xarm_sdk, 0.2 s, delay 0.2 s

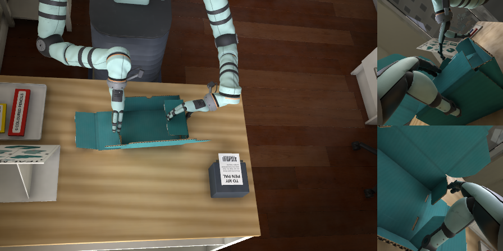R 504 -45 69, 5 0 -100, 100 -8 5, 81, tips 13 -31 89, 18 111 90, 3 111 91. L 514 165 77, 20 -49 -85, -23 82 -52, 76, tips 12 5 105, 18 -83 106, 4 -85 106. Base. Camera 1066 -64 1221, -40 21 -89, 7 98 19
right.set_servo_cartesian([504.3, -44.9, 69.4, 177.0, -0.3, 85.4])
right.set_gripper_position(850)
right.move_thumb(13.0, -31.3, 89.0)
right.move_index(18.2, 110.6, 89.8)
right.move_middle(3.2, 110.8, 90.6)
left.set_servo_cartesian([514.3, 164.7, 76.8, -148.4, 3.0, -162.3])
left.set_gripper_position(807)
left.move_thumb(12.3, 5.1, 104.7)
left.move_index(18.0, -83.1, 105.7)
left.move_middle(3.6, -84.9, 105.6)
base.move(0.0, 0.0, 0.0)

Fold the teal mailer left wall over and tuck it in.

right.set_servo_cartesian([504.3, -45.0, 69.3, 177.0, -0.3, 85.4])
right.move_thumb(13.0, -31.4, 88.9)
right.move_index(18.2, 110.5, 89.9)
right.move_middle(3.3, 110.9, 90.5)
left.set_servo_cartesian([514.9, 163.0, 80.5, -144.1, 2.5, -160.1])
left.set_gripper_position(838)
left.move_thumb(12.3, 6.2, 104.5)
left.move_index(18.0, -85.6, 105.1)
left.move_middle(3.6, -85.6, 105.5)
base.move(0.0, -0.1, 0.0)
